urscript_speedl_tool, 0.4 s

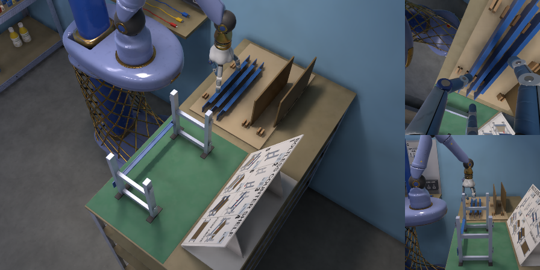R 77 1140 1033, -2 100 0, 81 2 -59, 94, tips 0 -8 147, 68 40 147, -68 40 147. Base. Camera 1259, 1 83 55, 100 -1 0

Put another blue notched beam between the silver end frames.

speedl(in_tool([0.101, -0.010, 0.102, -0.03, 0.00, 0.00]), a=5)
rq_move(87)
set_thumb([0.000, 0.000, 0.000])
set_index([0.000, 0.000, 0.000])
set_middle([0.000, 0.000, 0.000])
set_base([0.000, 0.000, 0.000])
